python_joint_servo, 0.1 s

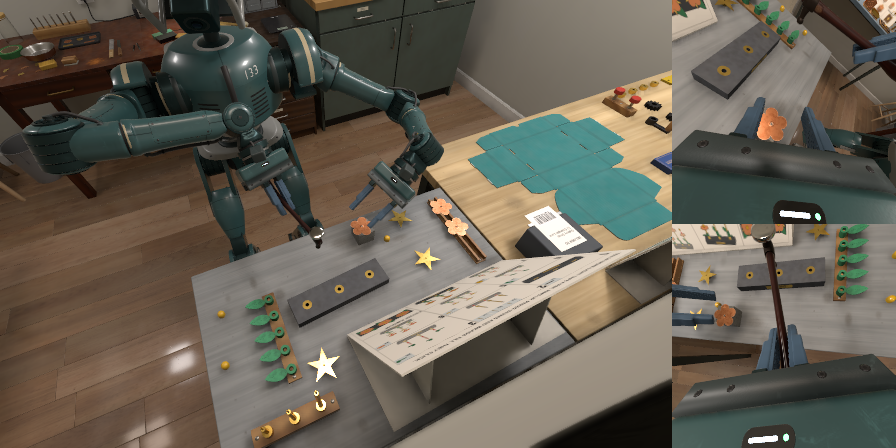R joints 110 20 -98 118 -114 76 88, 451 20 141, 61 18 -77, 27 -96 -1, 12. L joints 48 54 -38 94 -67 71 -37, 506 190 91, 15 -83 -53, -90 -34 27, 52. Torso joints 287. Base. Camera 934 -53 694, -56 23 -79, 40 92 -2
right.servo_j([1.925, 0.346, -1.708, 2.053, -1.983, 1.318, 1.541])
right.gripper.move(0.012)
left.servo_j([0.843, 0.938, -0.666, 1.633, -1.163, 1.235, -0.643])
left.gripper.move(0.052)
torso.move(0.287)
base.move(0.000, 0.000, 0.000)

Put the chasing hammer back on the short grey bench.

right.servo_j([1.882, 0.412, -1.760, 2.081, -2.090, 1.284, 1.551])
right.gripper.move(0.000)
left.servo_j([0.874, 0.910, -0.700, 1.674, -1.137, 1.132, -0.209])
left.gripper.move(0.045)
